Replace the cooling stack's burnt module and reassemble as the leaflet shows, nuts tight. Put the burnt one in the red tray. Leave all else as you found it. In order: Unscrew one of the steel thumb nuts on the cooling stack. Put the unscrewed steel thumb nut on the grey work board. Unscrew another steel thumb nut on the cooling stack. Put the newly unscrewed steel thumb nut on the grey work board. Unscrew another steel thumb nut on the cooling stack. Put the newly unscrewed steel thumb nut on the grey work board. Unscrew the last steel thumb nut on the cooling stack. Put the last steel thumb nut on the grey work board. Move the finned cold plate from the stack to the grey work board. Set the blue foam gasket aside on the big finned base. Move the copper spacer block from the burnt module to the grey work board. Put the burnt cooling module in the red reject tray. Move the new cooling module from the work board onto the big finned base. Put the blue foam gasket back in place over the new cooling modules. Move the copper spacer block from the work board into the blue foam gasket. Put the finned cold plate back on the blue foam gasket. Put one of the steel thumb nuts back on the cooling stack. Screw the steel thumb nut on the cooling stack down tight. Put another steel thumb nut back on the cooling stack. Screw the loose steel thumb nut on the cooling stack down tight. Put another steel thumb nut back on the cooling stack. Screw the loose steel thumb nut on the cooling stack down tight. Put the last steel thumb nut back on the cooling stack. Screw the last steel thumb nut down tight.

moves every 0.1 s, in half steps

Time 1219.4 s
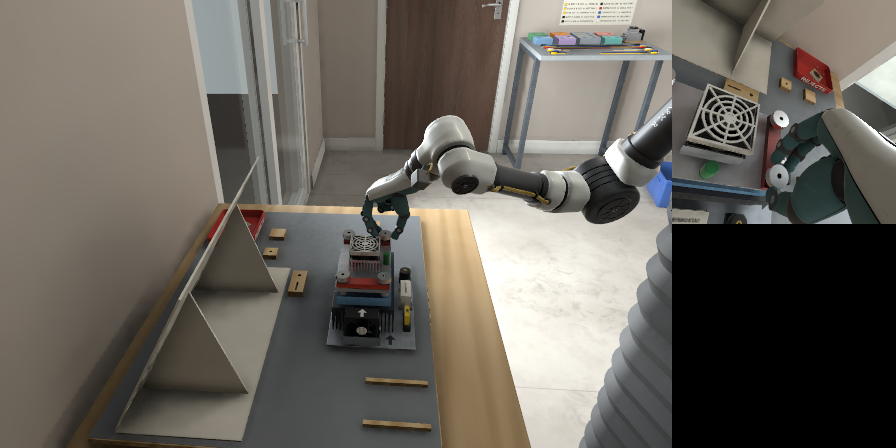C531 R523629451501600501406500533022t514527624i524564625m505564625r490541556l478542551e622605449

R502498498498392500500t500501500
R502496498498394500500m500501500r500500502
R502496500496398499500i500501500r500499504l500500503
R502496500496404499500
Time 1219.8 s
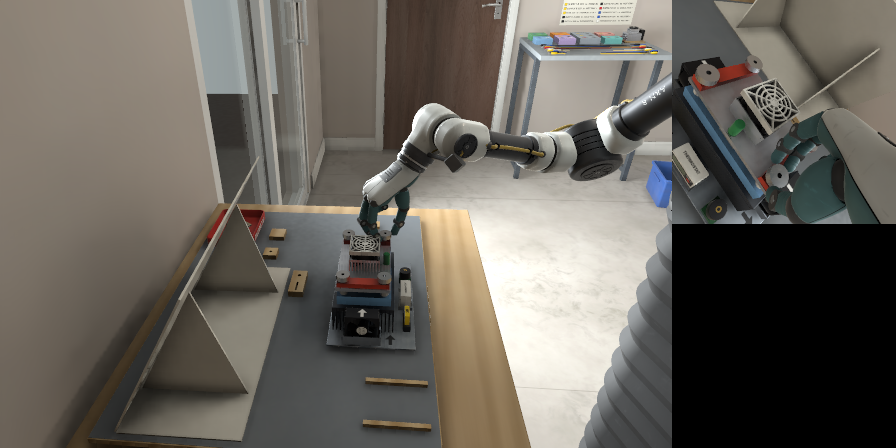C531 R523629451501600501409501459022t514528624i524565625m505565625r490541558l478541553e622594470

R500496498496434501500r500499503
R500496498498472500500t501500500m501501500r500500502l500500502
Rr500500502l501498503
Rr500500502l501498503
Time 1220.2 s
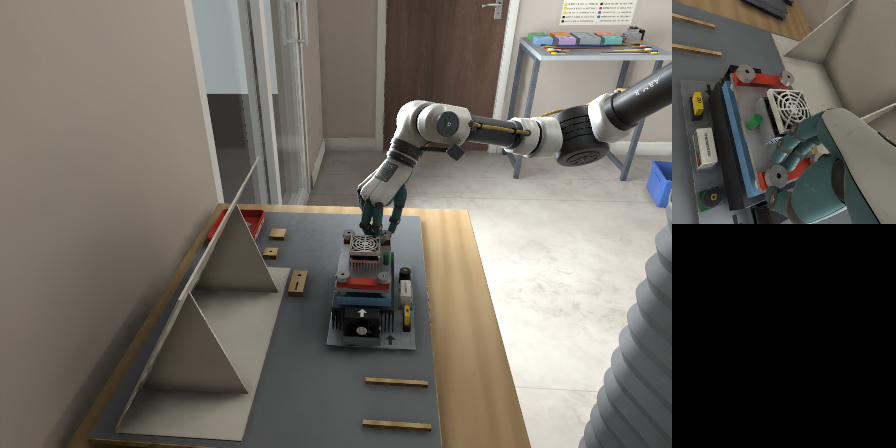C531 R523629451500600500425500434023t514528624i524565625m506566625r490540562l478541556e618590473

Rr500500502
Rr500500502
R502498500
R502500500r500500502l500500501
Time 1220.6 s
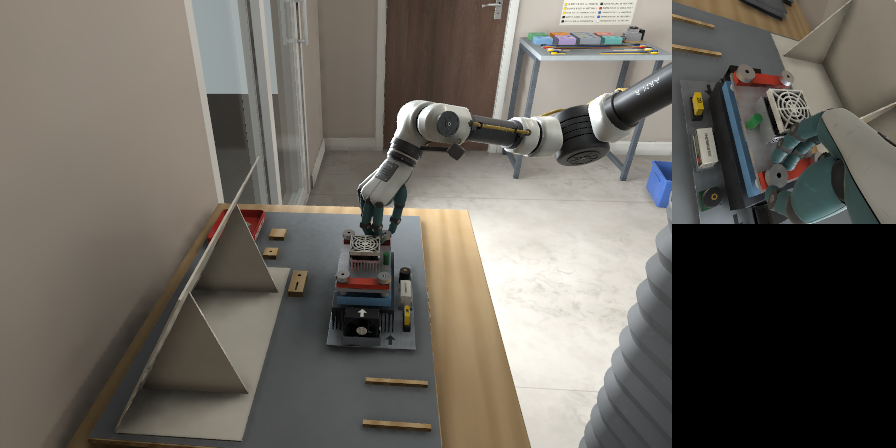C531 R523629451500600500425500434023t515528624i524565625m506566625r490540564l478540558e618590473

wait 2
R502498498r500500501l501500501
hold
Rt500504500i499496500m500495500
R502496498500502500500
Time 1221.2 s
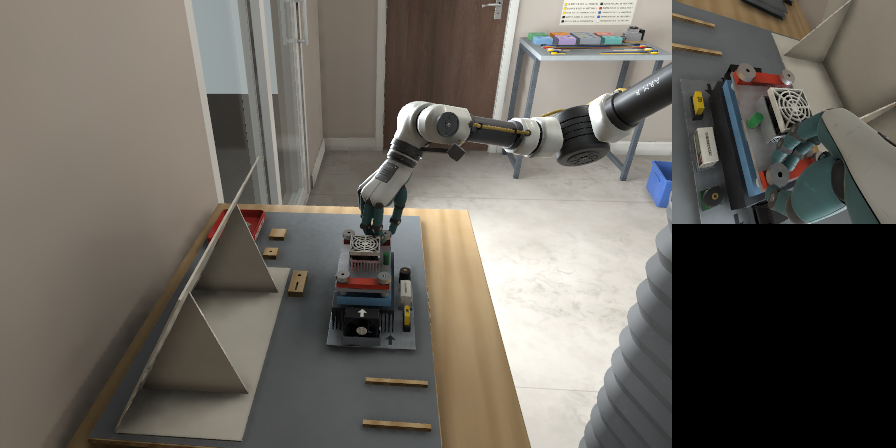C531 R523629451500600500425500434019t515529624i524564625m506564625r490540566l479539559e618590473

R502496498500504500500i500496500m500495500
R502498498500504500500t501501500i500499500m500500499
R502498498500518500500t501507498i499497499m500498499r500500498l500500499
R502498498500552500500t502512496i499495498m500496498r500500497l500500497
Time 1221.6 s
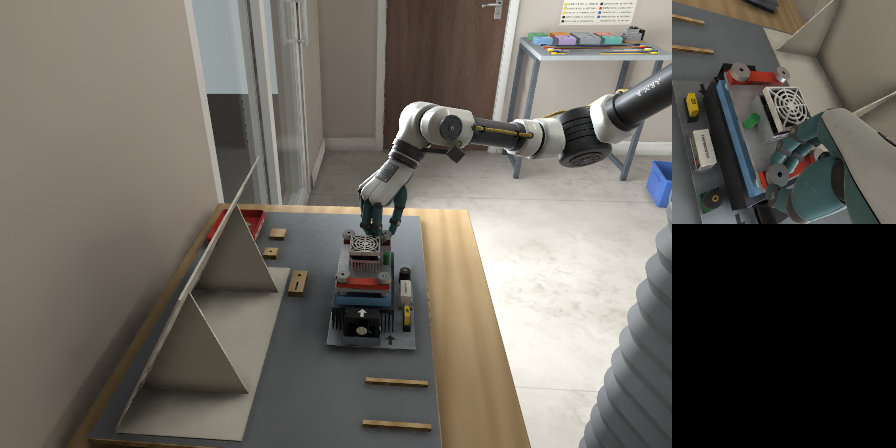C531 R523629451501600500418500443017t515531624i524563625m506562625r490540565l479539559e619591473

R502498498500582500500t502513496i499494498m499495498
R501496496500598500500t502513496i499493498m499494498r500500497
R499496496502604500500r500500497l501501498
R499496496502608500500m500495498l501501498
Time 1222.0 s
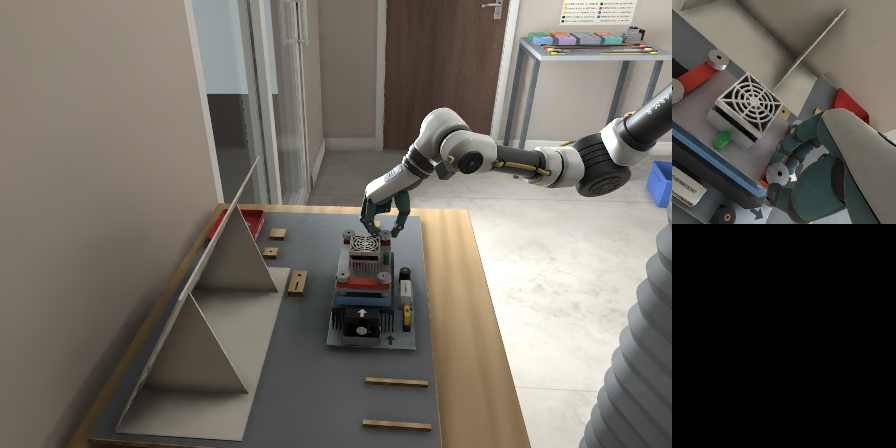C531 R523629451501600499400501509015t514532624i524562625m506561625r490540561l479540556e624601461

R499496496502608500500r500500497l501501498
R499496496502608500500l500500498
R499496496504606499500r500501497l500500498
R499496496504606499500
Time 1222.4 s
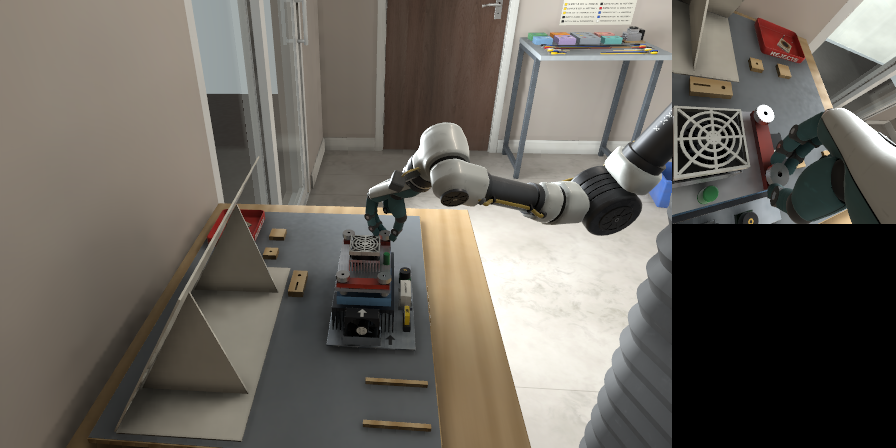C531 R523629451500600499434501575015t513531624i524562625m506561624r490540558l479540553e617607438

R500496498502606500500t504513496r500501498l500501498
R498496498502606500500
R498496498502596498500
R500494498502562498500r499501499l500501499
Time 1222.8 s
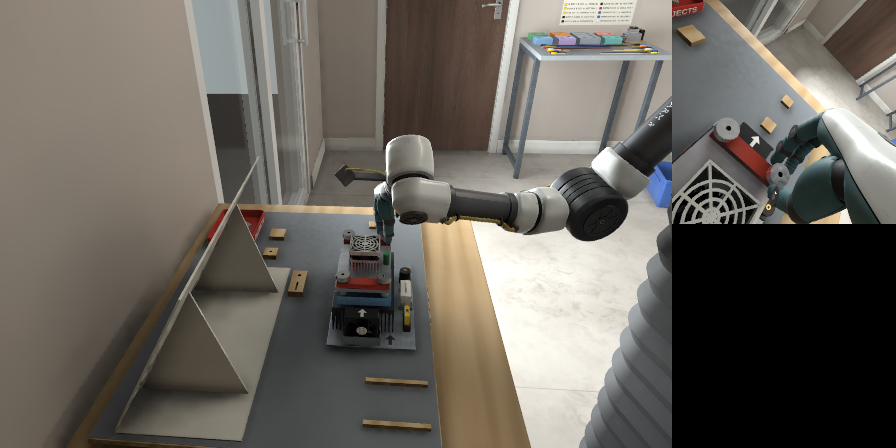C531 R523629451500600499492501600015t513531624i523562625m506561624r490541557l478541552e603601425

hold
hold
Rt504513497r500501499
R500496498500498500500t502506498i500497499m500498499r500501500
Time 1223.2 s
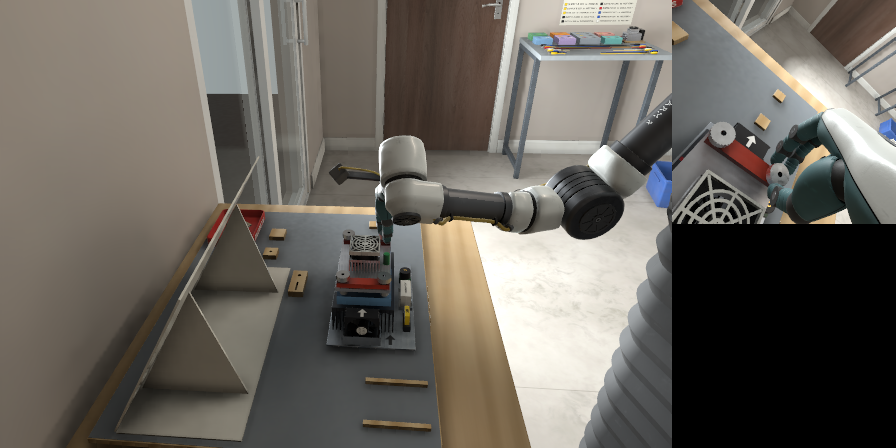C531 R523629451500600500502500600015t514531624i524562625m506561624r490542556l478542551e601600424

R500496498500490500500t500499500i500501500m500501500r500499500
R500496498500454500500t500498500i500502500m500502500r500499500
R500496500500416500500t500498500i500502500m500502500
R502496500500398500500
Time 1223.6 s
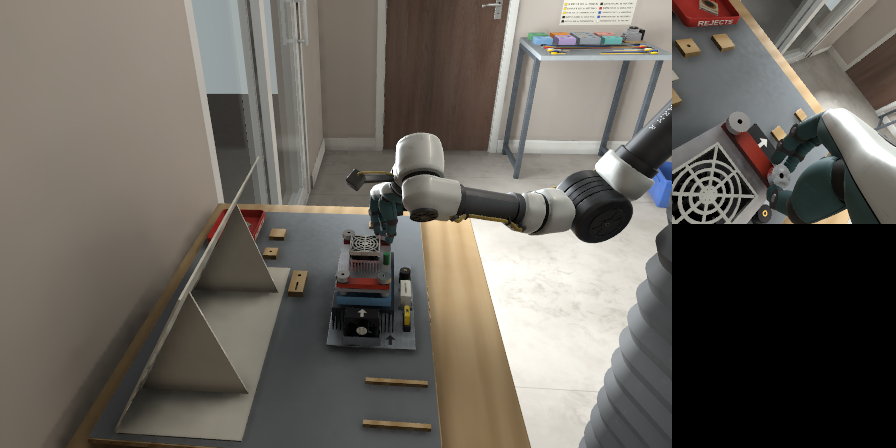C531 R523629451501600500463500593020t514528624i524564625m506563625r490541556l478542551e607603427

R504496499498394502500
R502496500498394502500
R502496500500394502500
R502496498500394500500
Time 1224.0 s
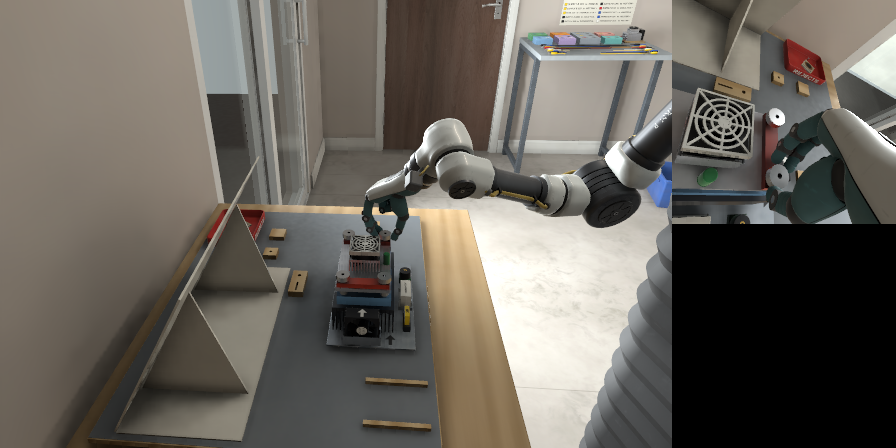C531 R523629451500600500413500550021t514528624i524564625m506563624r490541556l478542551e620606443

R502498498498394500500
R502496498498394500500
R502496498498394500500
R502496498498396500500t500501500i500501500m500501500r500499502l500499502
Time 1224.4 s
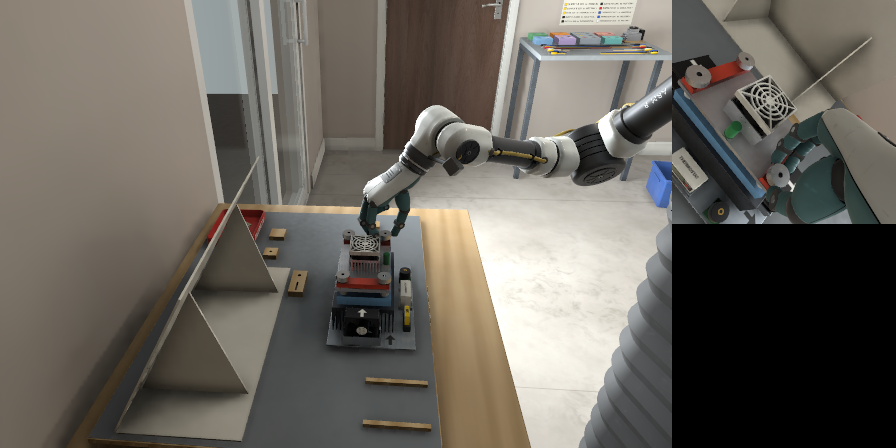C531 R523629451500600501406501467021t514528624i524565625m506563624r490541556l478542551e624597466

R500496500496404499500t501500500m500502500r500499506
R500494498496434501500l500499502
R500494498496472501500r500500503
Rr500500501l500500502
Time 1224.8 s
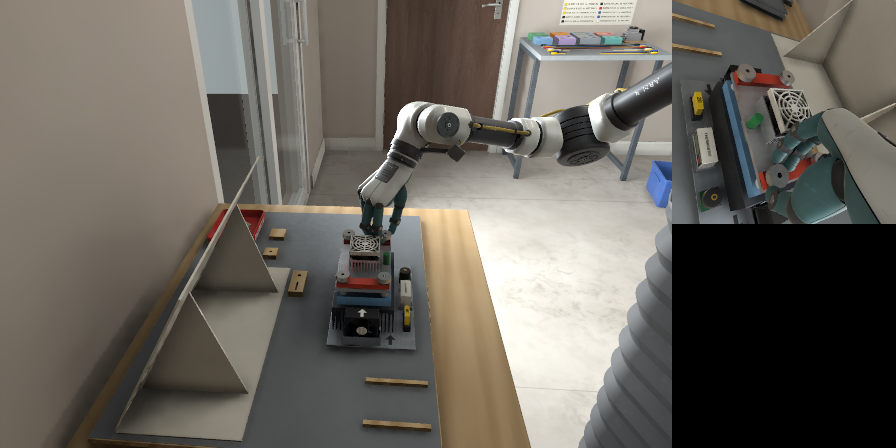C531 R523629451500600500425500433022t514528624i524565625m506565625r490540561l478541553e619590473

hold
Rt501499501i500497500m500498501r500500505l501498506
R502498498502502500500i500496500m500497501
R502498498502504500500i500495500m500496500
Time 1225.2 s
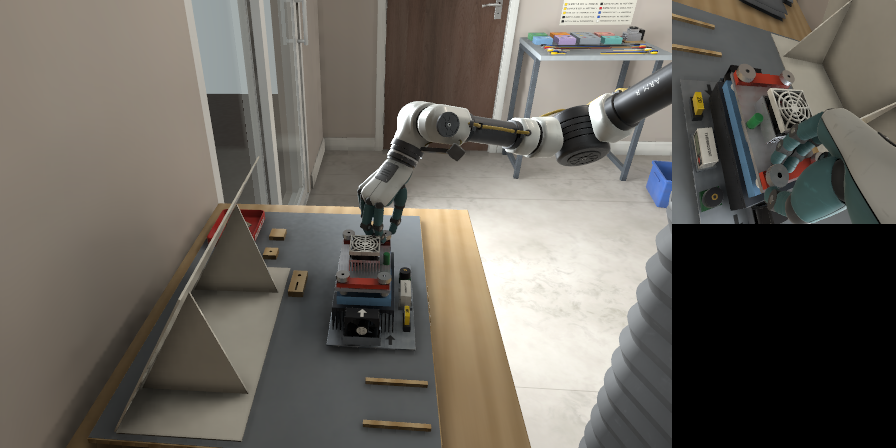C531 R523629451500600500425500434021t515527625i524563625m506563625r490540566l479539559e618590473

R502498498500506500500t500502500i499500500m500499500
R502498500500508500500t501508498i499498499m500498499r500500499
R502498500500534500500t501513497i499496498m500496498r500500497l500500498
R502496498500568500500t501515496i499493498m500494497l501500497
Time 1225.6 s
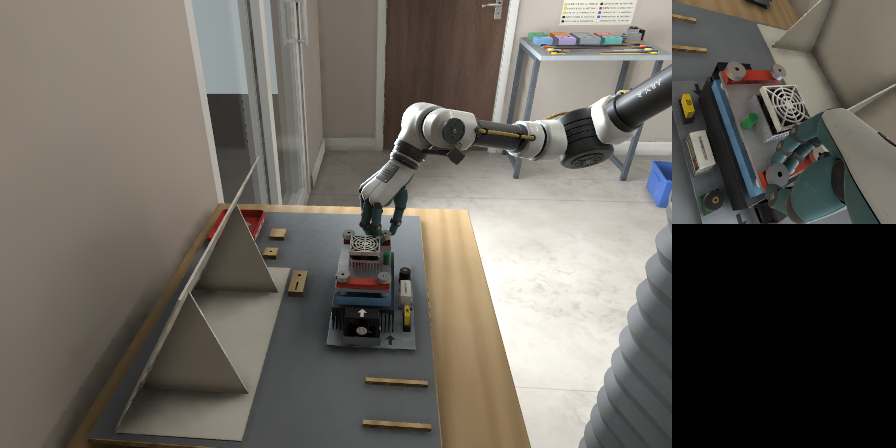C531 R523629451500600500414500448017t515530624i523562625m506562625r490540565l478539558e620591472

R502496498500592500500r500500497
R501496496502602500500i499493498m500494498r500500497l501501497
R499496496502606500500r500500497
R499496496502608500500r500500497l500500498
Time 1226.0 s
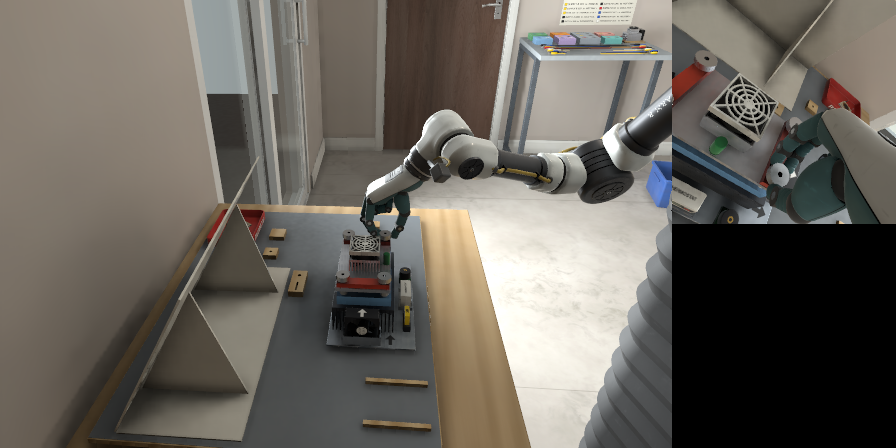C531 R523629451500600499402501519016t514530624i524561625m506561625r490540561l479540555e624602458

R500496498502606500500t503513496r500500497l500500498
R500496498502606500500
R500496498502606500500r500501497l500501498
R500496498502606498500
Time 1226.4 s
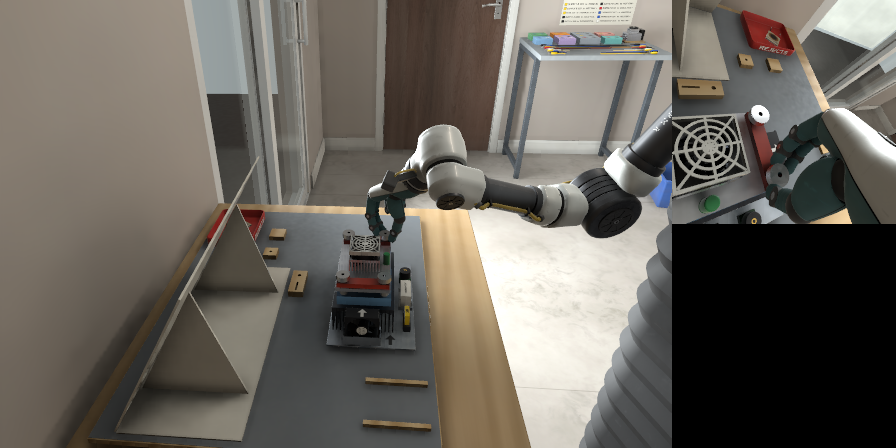C531 R523629451500600499442501582016t515530624i524561625m506561625r490540558l479540553e616607435

R500496498502606498500
R500496498504606497500r500501499l500501499
R500494498504580499500
R500494498502540500500
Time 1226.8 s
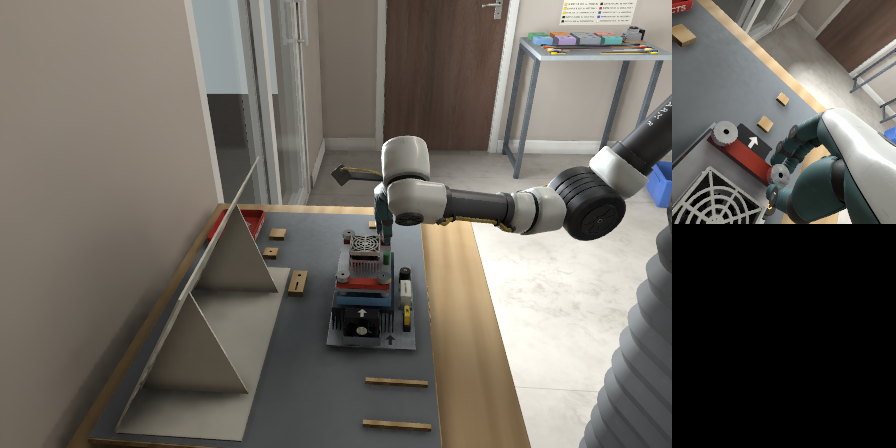C531 R523629451500600500501500600016t514530624i523561625m506561625r490541557l478541551e602600424

Rr499501499
hold
Ri499495499
Rt501506499i500498500m500497499
R502496498500496500500t500499500i500501500m500501500r501500500
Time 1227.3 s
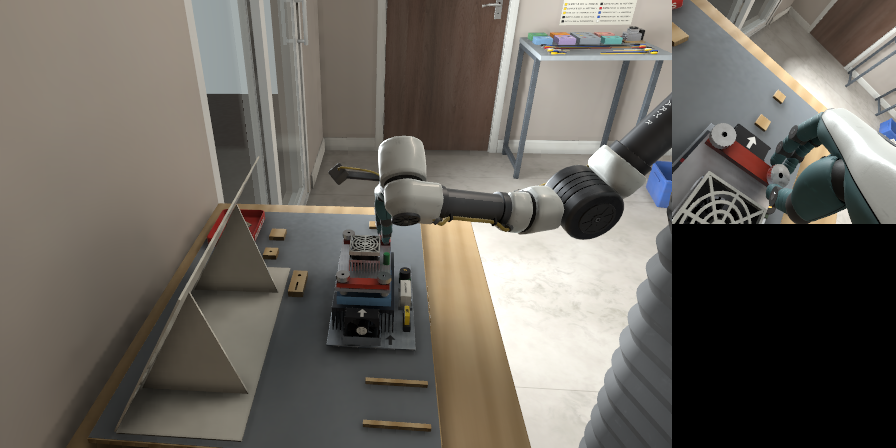C531 R523629451500600500503500600016t515530624i523561625m506562625r490542556l478541551e601599424

R502496498500470500500t500497500i500502500m500502500
R502496500500430500500i500502500m500502500
R504498499500404500500
R504498499500394500500
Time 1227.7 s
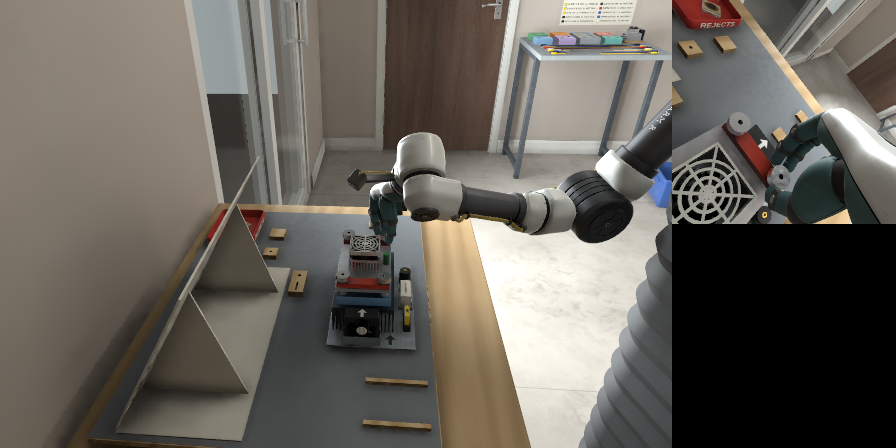C531 R523629451500600500462500592021t514527624i524563625m506564625r491542556l478541551e609604428

R504496499500392500500t500501500i500501500m500502500r500499501l500500501
R502496498498394500500i500502500r499500503
R502496498498394500500r499500504
R502498498498394500500l500499501
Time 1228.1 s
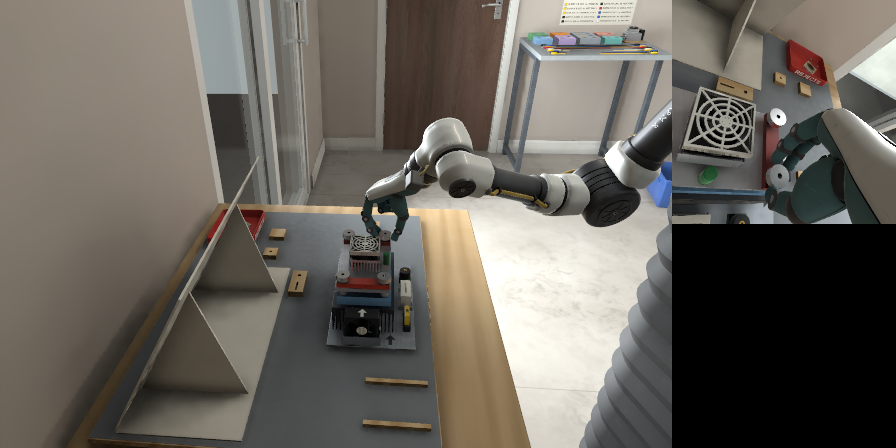C531 R523629451501600501408501540022t515528624i524565625m506566625r490542559l478541552e621606447

R502498498498392500500l500500501
R502496498498394500500r500499501l500500502
R502496498498396500500l500500502
R502496498496400501500r500499501
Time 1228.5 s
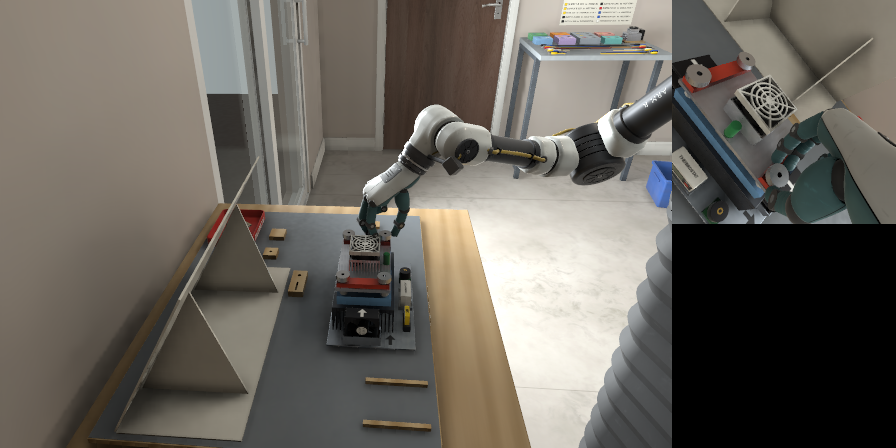C531 R523629451501600502406501466022t515528624i524565625m506566625r490541561l478541554e623596468

R502494498496418501500r500500502l500500502
R502494498498458500500i500501500r500500502
R500496498498486500500r500500502
R502498498r500500502l500500502
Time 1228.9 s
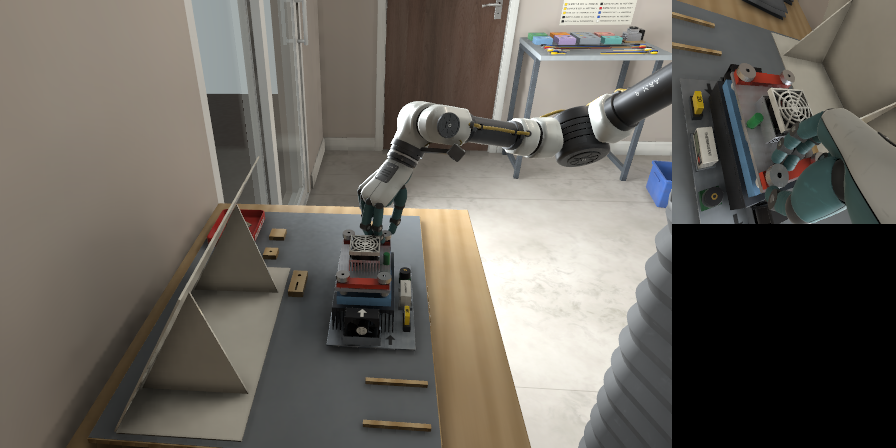C531 R523629451500600500425500434023t515528624i524566625m506566625r490541563l478541556e618590473

Rr500500502
R502498500500502500500i500496500m500495500r500499503l501498503
R502498500500504500500
R502496498500506500500i500495500m500495500r500500501
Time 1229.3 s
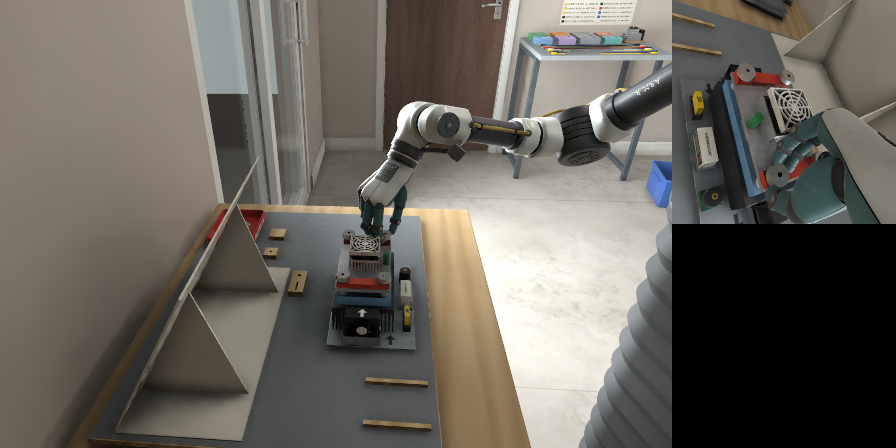C531 R523629451500600500425500434020t515528624i524563625m506563626r490540566l478539559e619590473

R502496498t501502500i500500499m500499500
R502498498500522498500t501506498i500499499m500498498r500501498l501500499
R502498500500556498500t501508498i499498499m500497498r500500497l501500497
R504498497500584500500t501508498i499497499
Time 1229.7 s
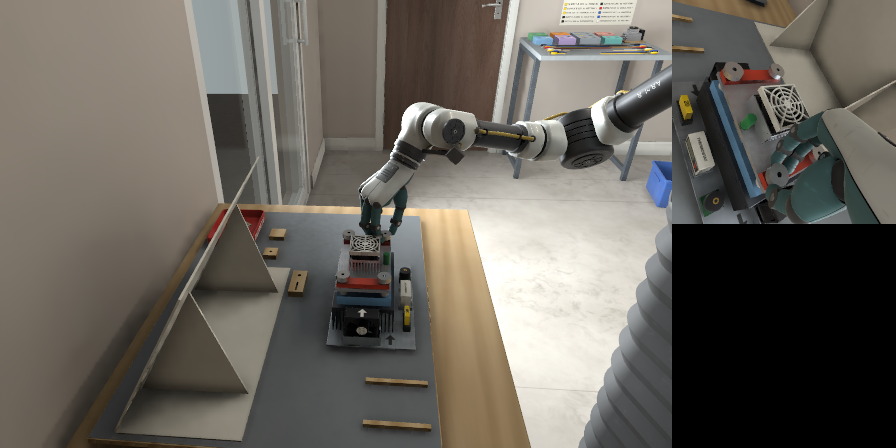C531 R523629451501600500413501451017t515530623i524563625m506562625r490541565l479539558e621593472

R502496498502598502500t501508498i499495499m500497499r500500497
R501496496502604500500t501509498m500496498r500500497l501500498
R499496496502606500500t502510497i499494498m500495498l501501498
R500496498502606500500t502511497i499494498r500500497l500501498
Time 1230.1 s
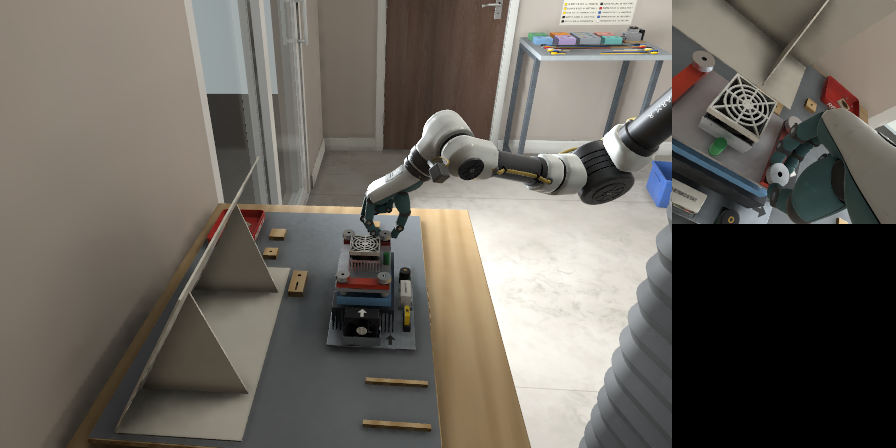C531 R523629451501600499401501511016t514531623i524562625m506562625r490540562l479539556e623604454

R500496498502606500500i499494498l500500498
R500496498502606500500t503512497i499493498m499495498r500501497l500500498
R500496498504606499500l500501498
R500496498504606497500r500501498l500501498
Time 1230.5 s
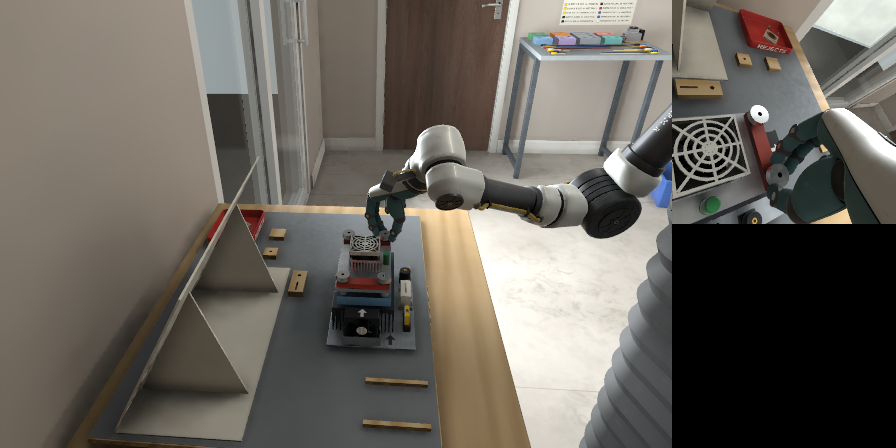C531 R523629451500600499443501582015t514531624i524561624m506560624r490541558l479540553e614606433

R500496498502608498500
R500496498502594500500m500496499r500501498l500501499
R502494498502556500500
hold
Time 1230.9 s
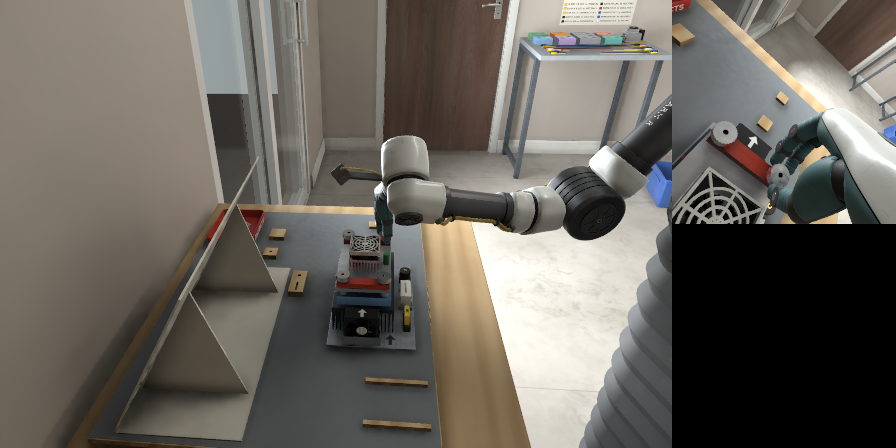C531 R523629451500600500501500600015t513531624i524561625m506561625r490542556l478542551e601600424

R502496498500504500500r499501499
hold
hold
hold
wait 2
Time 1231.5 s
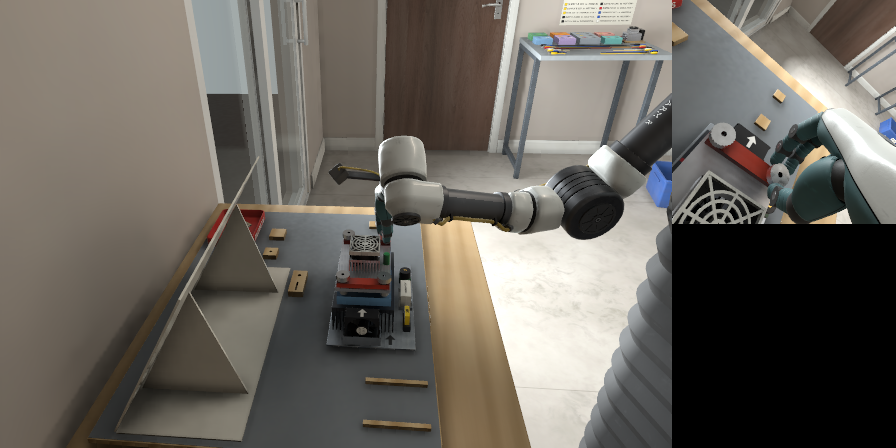C531 R523629451500600500503500600015t514531624i524561625m506561625r490543556l478542551e601599424

R502494498
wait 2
R502496498500498500500t503508498i499496499m500497499
R502496498500490500500t501502500i500499500m500499500
R502496498500454500500t500498500i500502500m500502500
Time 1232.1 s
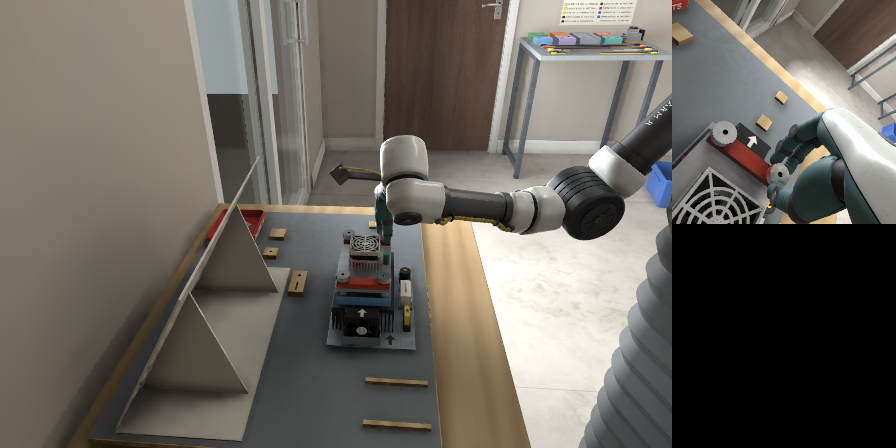C531 R523629450500600500496500600016t514531624i524562625m506562625r490543556l478542551e601600424

R500496498500418500500t500498500i500502500m500502500
R502496500500398500500t500498500
R502496500500394500500
R504496499500394500500
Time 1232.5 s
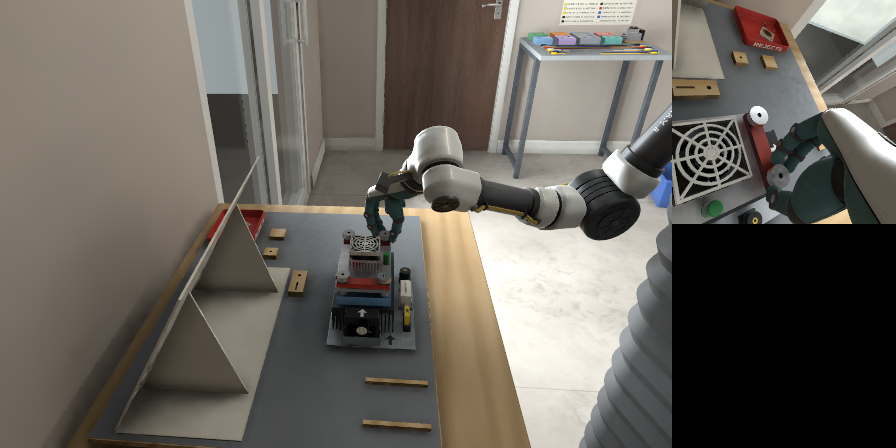C531 R523629450501600500431500572020t514528624i524564625m506563625r490543556l478542551e614606433

R502498500498394502500
R502498500498394502500m500501500r500500501
R504496499498396500500t500501500m500502500l500500501
R504496497498396500500
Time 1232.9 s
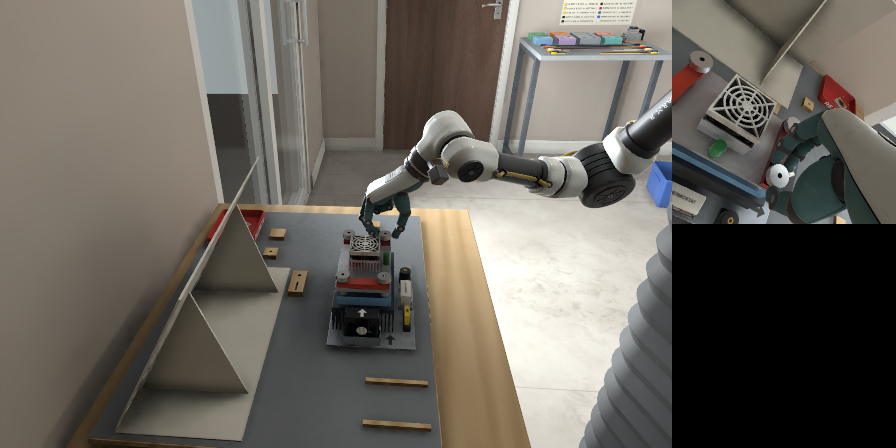C531 R523629451500600501400500504021t514528624i524564625m506565625r490542557l478542552e623603455

R502498498498396500500
R500498498498398498500i500501500r500498503l500500501
R500496500498404498500t500499500
R500494500496434501500l500500501
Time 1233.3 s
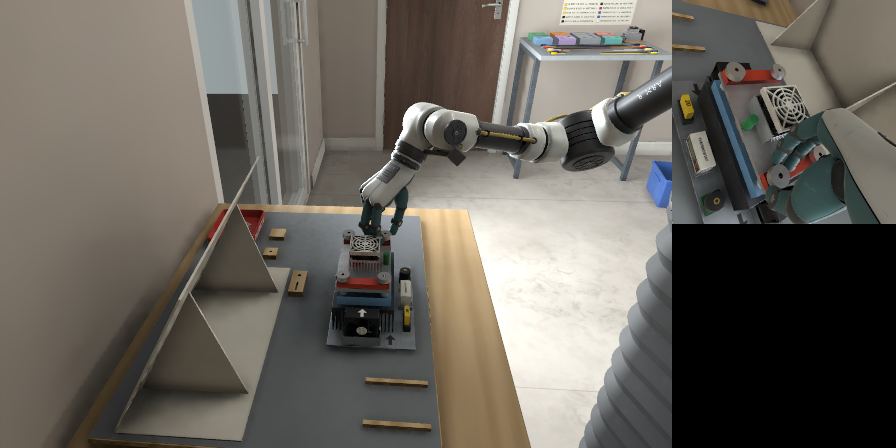C531 R523629450501600501417501444022t514528624i524565625m506565625r490541559l478542553e620592471

Rr500500502l500500501
Rt500501500
hold
R502496498500500500500l501499501
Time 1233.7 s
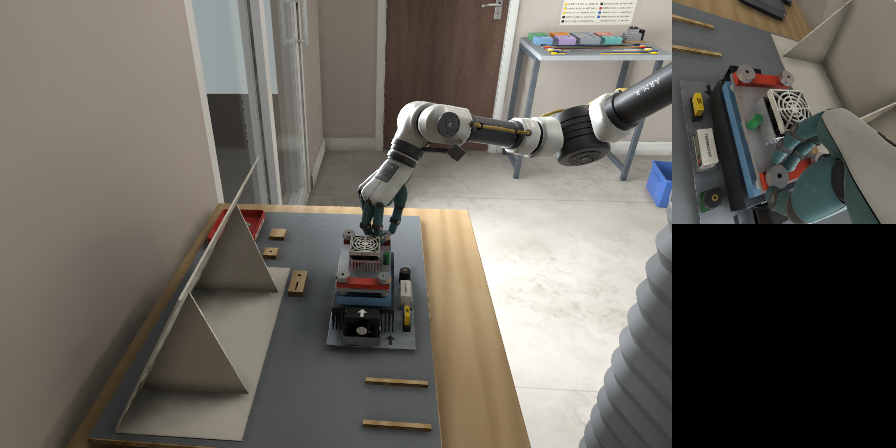C531 R523629450500600500425500434022t514528624i524565625m506565625r490541561l477542554e619590473

hold
R502498498t501505500i500496500m501495500r500499505l501498506
R502498500500502500500
R502498500500504500500t501500500i500496500m501495500r500500504l501499504
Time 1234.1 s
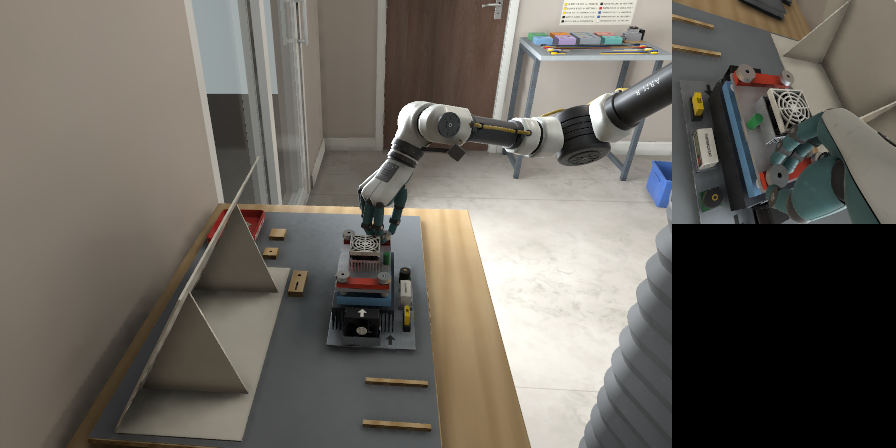C531 R523629451500600500424500435018t514530625i524562625m507562626r490540565l478539559e619590473

R502498498500506500500t501503499i499500500m500499499
R502498498502520500500t501508498i499498499m499497498r500501499l501500499
R502498498502552498500t502515496i499495498m499495497r500500497l500500497
R502498498500582500500t502515496i499494498
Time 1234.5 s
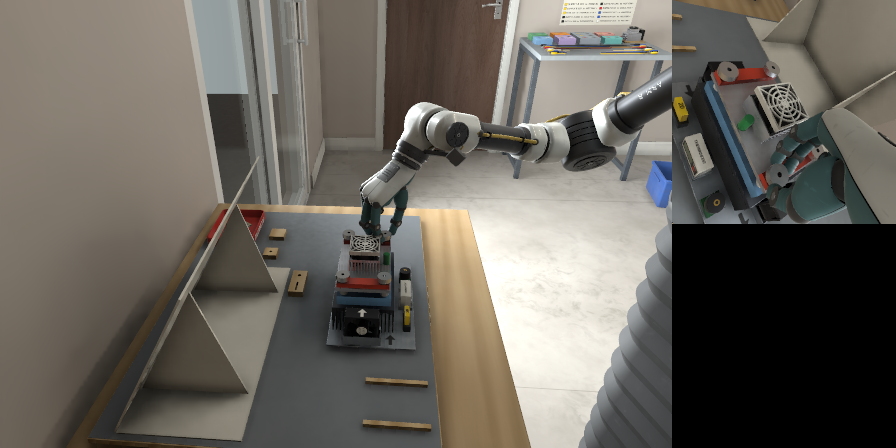C531 R523629451501600500410501456016t514531624i524562625m506561625r490540564l479540558e621593472

R501498496500596500500i499494498m500494498r500500497l501500497
R501496496502602500500r500500497l501501498
R499498496502608500500i499493498l501501498
R499498496502608502500r500500497l500500498
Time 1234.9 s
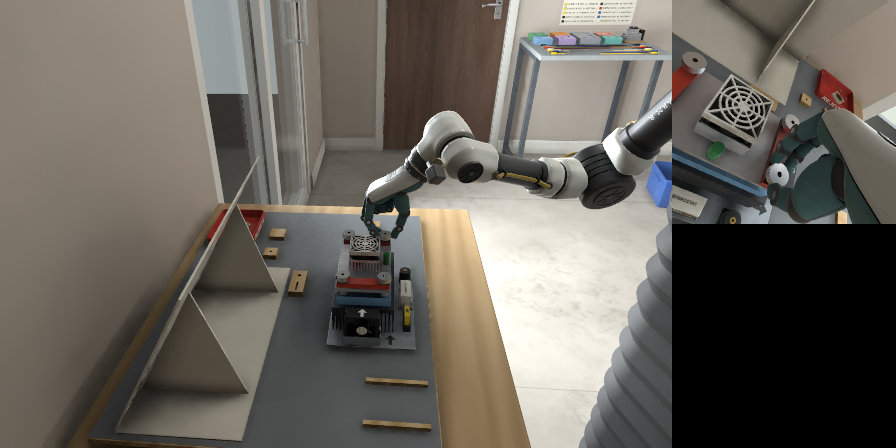C531 R523629451500600499404501528015t514531624i524562625m506561625r490540561l479540555e623604455

R499496496502608500500l500500498
R500496498502606500500
R500498498502606500500r500501498l500501498
R499498496502608500500
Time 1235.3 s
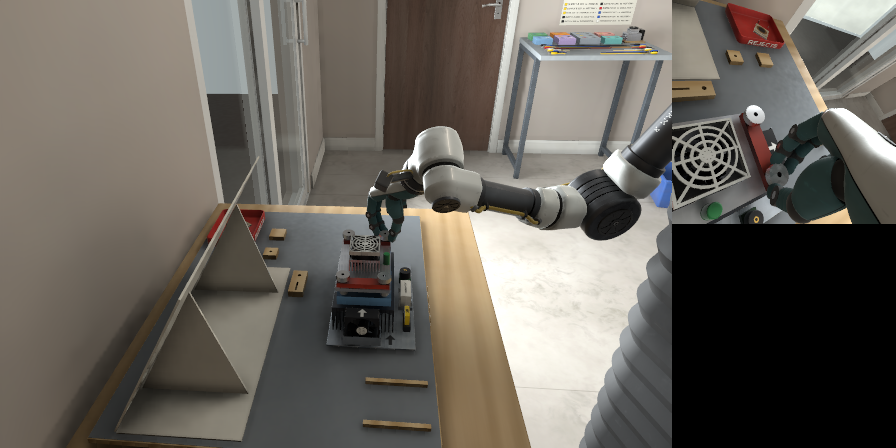C531 R523629451500600499449501586015t514531624i524562625m506561625r490540558l479541553e614606433

R499496496502608498500
R500496498502598498500m500495498r500501498l500501499
R500496498502560498500
R500496498502524500500
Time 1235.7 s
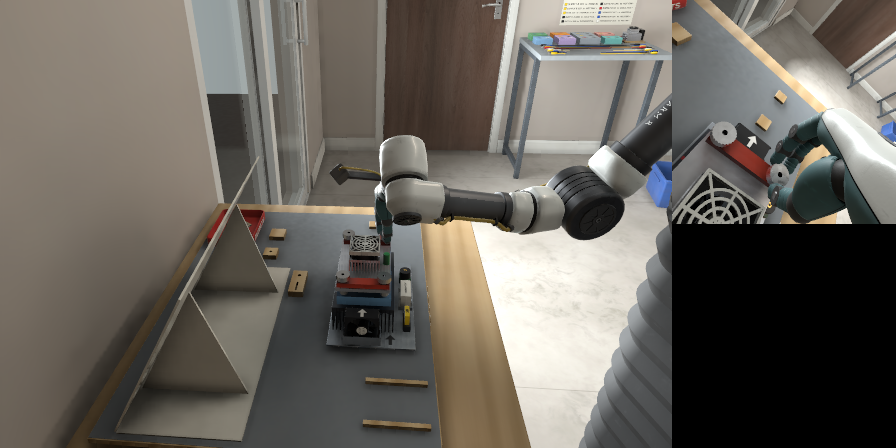C531 R523629451500600500502500600015t513531624i524562625m506561625r490542556l478542551e601600424

Rt504513496r500502499
hold
Rt503510498i499496499m500496499r500501500
R500496498500496500500t501503500i500499500m500499500r500499500
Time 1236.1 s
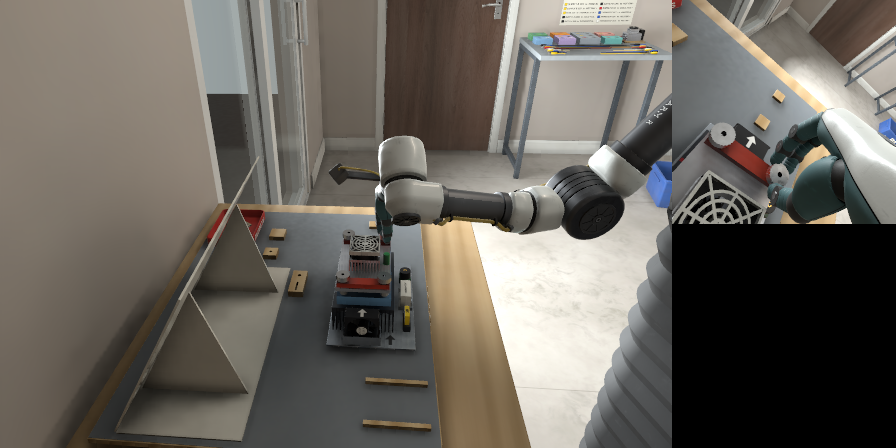C531 R523629450500600500503500600016t513531624i524562625m506562625r490543556l478542551e601599424

R500496498500486500500t500499500i500501500m500501500
R500498500500450500500t500497500i500503500m500503500r500499500
R502498500500414500500
R504496499500398500500i500501500
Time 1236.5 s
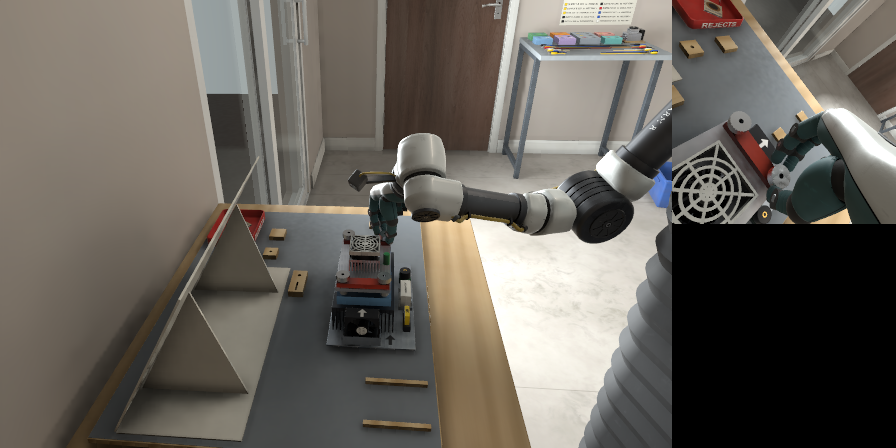C531 R523629451501600500461500592021t513528624i524565625m506564625r490542556l478542551e608604427

R504494499498396500500
R502496500498392500500m500501500r500499502l500499501
R502498498500392500500
R502496498500394502500
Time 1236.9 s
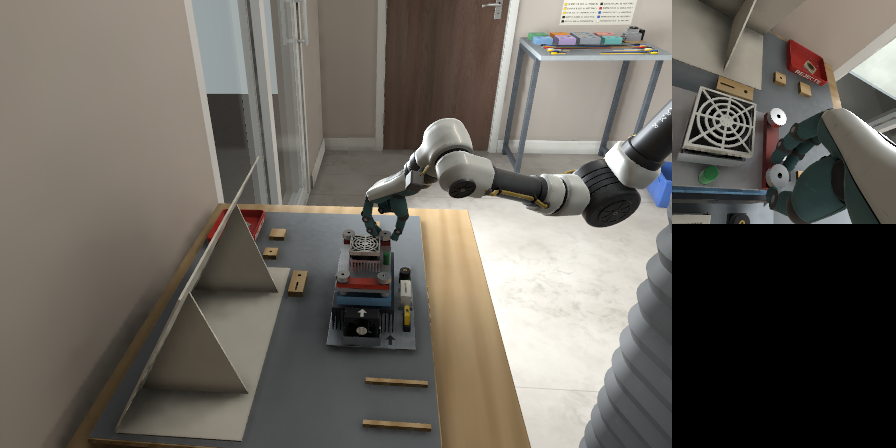C531 R523629451501600501412501548022t513528624i524564625m506565625r491541557l478541552e620606444

R502496498498394500500t501500500i500501500r500500502l500500501
R502496498498392500500l500500502
R502496498498394500500r500500502
R502496498496396501500r500500502
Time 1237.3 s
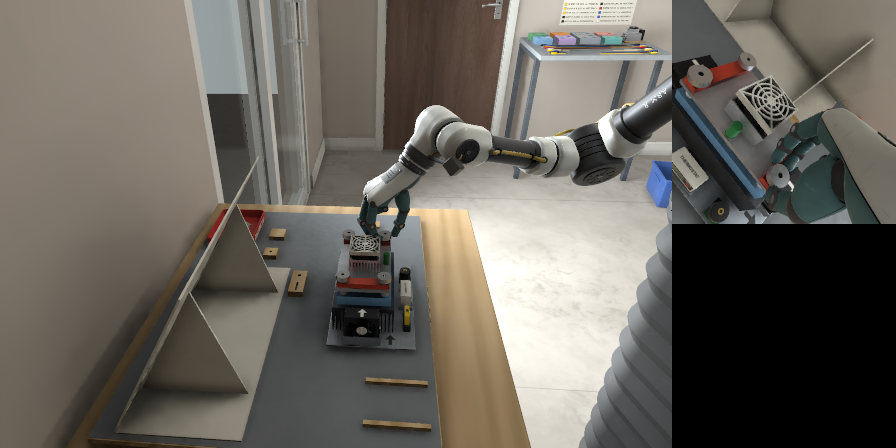C531 R523629450500600502406501465022t514528624i524565625m506566625r491541560l478541554e623597466

R502496500496404499500t501500500r500498503l500500502
R500494498496440501500i500501500r500498503l501498503
R500494498498474500500r500499503l501498503
Rl500500502
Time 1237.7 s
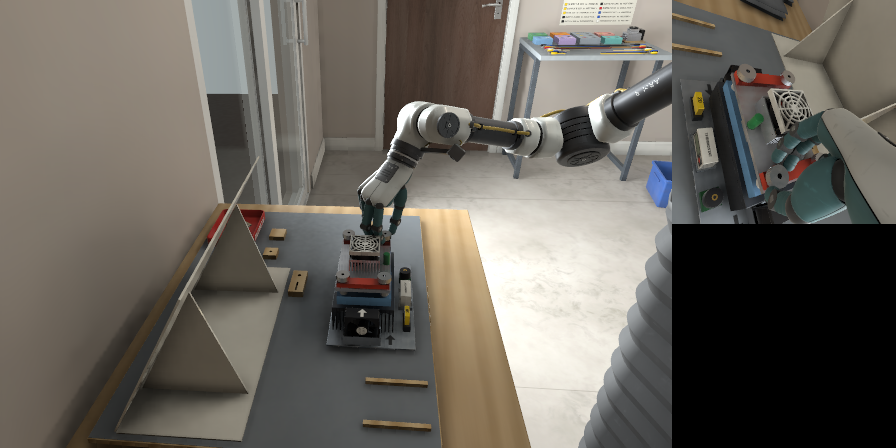C531 R523629450500600500425500433023t515527624i524566625m506566625r491539563l479539557e619591473

Rl500500502
Rt500505500i500496500m500495500r499501503l500500502
R500498500500504500500l501499502
Rt500501500i500496500m500495500
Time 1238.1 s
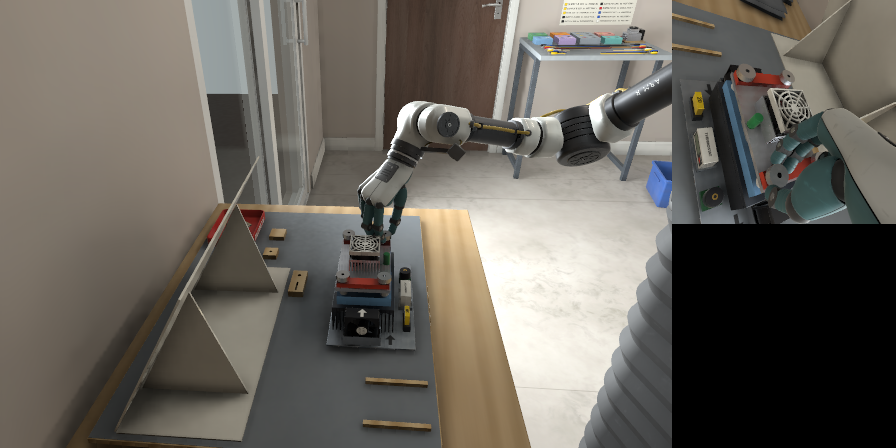C531 R523629451500600500424500435018t515529625i524563625m506562626r490540566l479539559e619590473

R502498498500504500500i500496500m500499499
R502498498500506500500i500495500m500500499
R502498498500506500500t500503499i499500500m500498499
R502498498500508500500t501514497i499496499m500493498r500500498l500500499
